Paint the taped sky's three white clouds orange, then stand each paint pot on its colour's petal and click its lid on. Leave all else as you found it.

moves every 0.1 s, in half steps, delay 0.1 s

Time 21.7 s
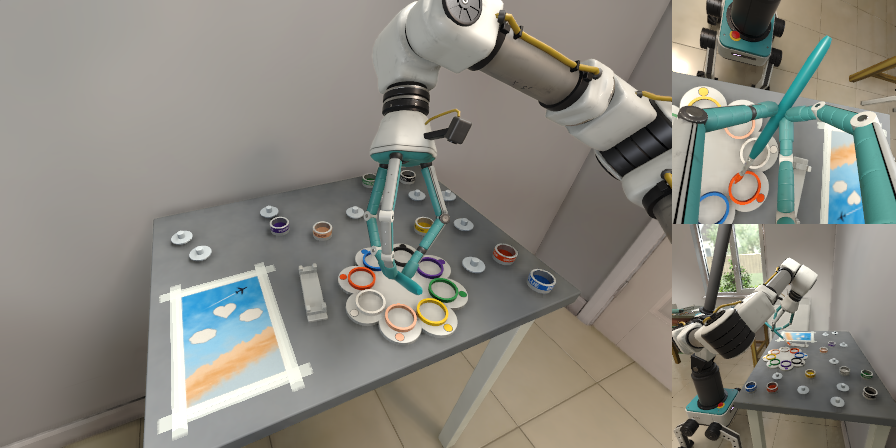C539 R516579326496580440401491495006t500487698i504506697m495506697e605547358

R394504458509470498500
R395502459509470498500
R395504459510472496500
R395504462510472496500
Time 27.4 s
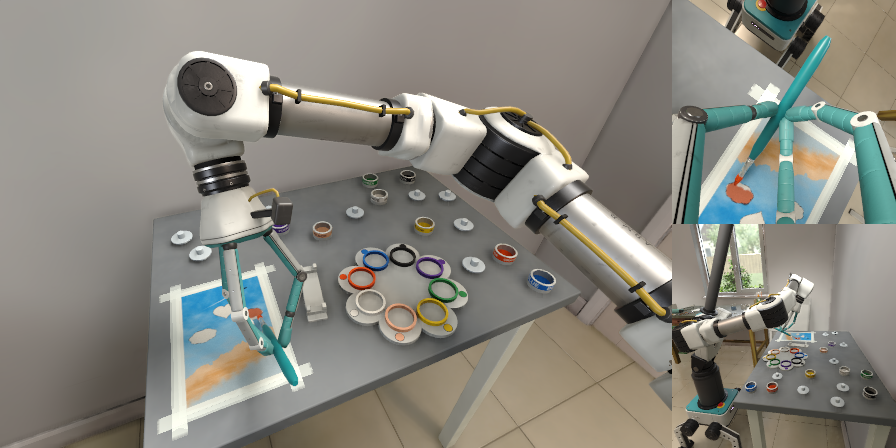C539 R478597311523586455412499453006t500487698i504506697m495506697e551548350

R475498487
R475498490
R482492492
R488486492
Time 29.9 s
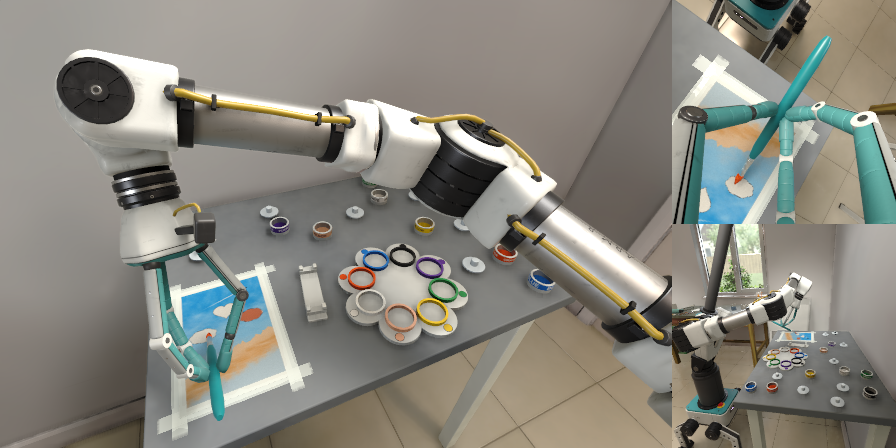C539 R461595303523587455412499453006t500487698i504506697m495506697e535547339

R490510495
R481506490
R477502489
R477500489
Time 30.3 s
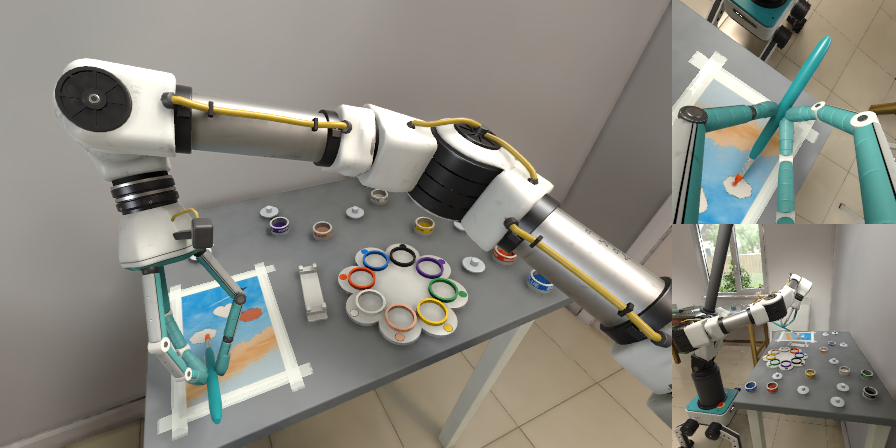C539 R459596302523587455412499453006t500487698i504506697m495506697e533548337

R481498493
R487498498
R494498502500500500500
R502498506e499498498
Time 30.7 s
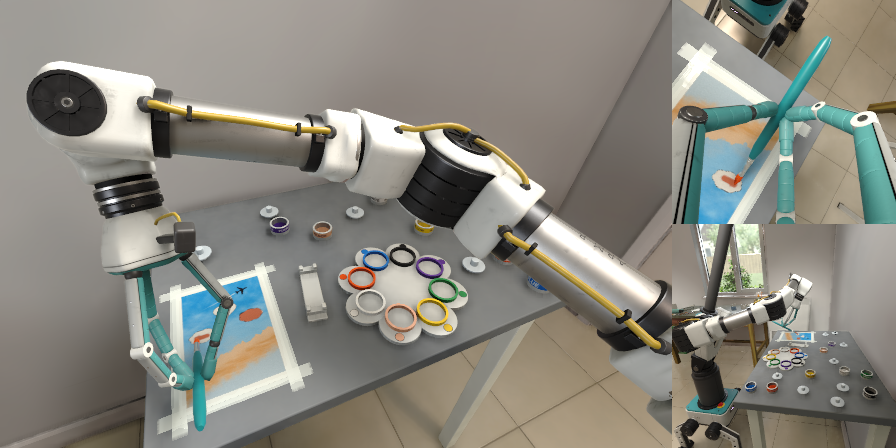C539 R456597301523587455412499453006t500487698i504506697m495506697e530549335

R511498506
R518498508
R522498507
R522498507
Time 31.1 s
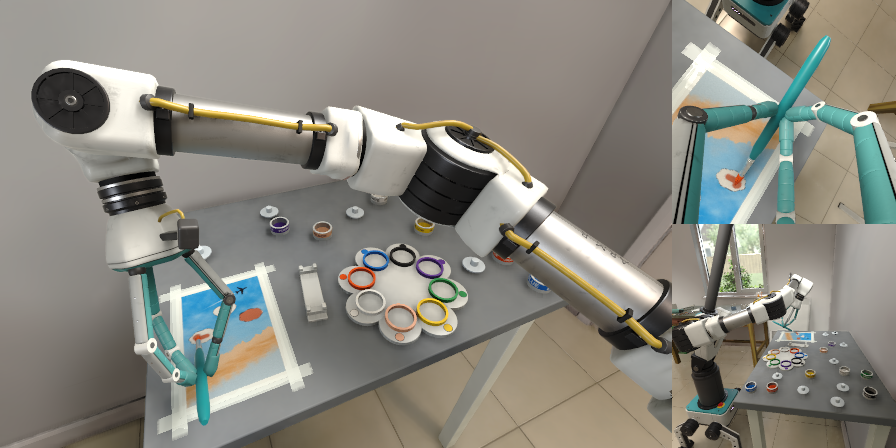C539 R457597302523587455412499453006t500487698i504506697m495506697e532548336

R522498504
R521498500
R519498497
R513498494
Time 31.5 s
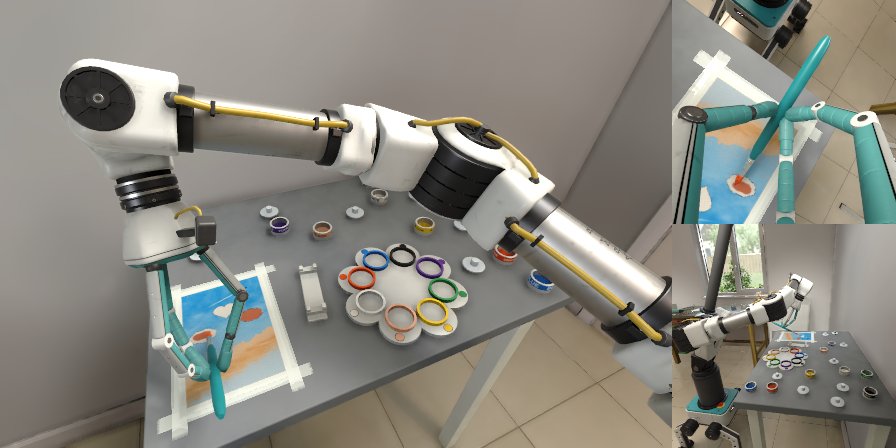C539 R461597304523587455412499453006t500487698i504506697m495506697e536548340

R506498492
R502498490
R495498488
R489498488
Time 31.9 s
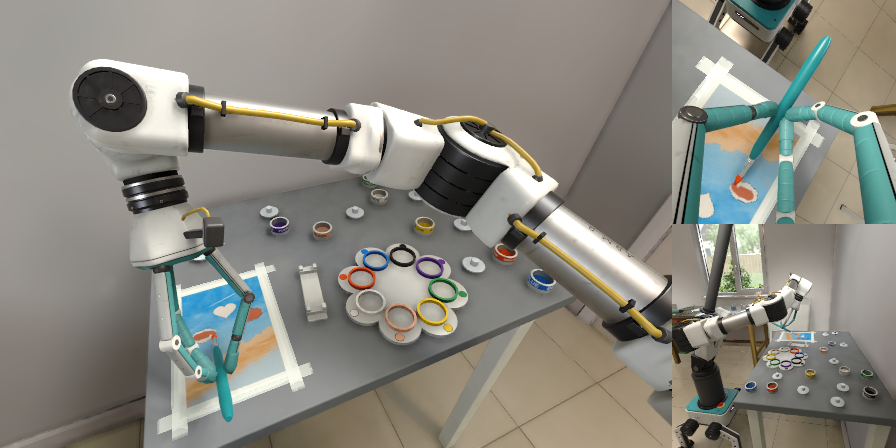C539 R462597303523587455412499453006t500487698i504506697m495506697e537548340

R487498488
R485498486
R485498486
R485498489
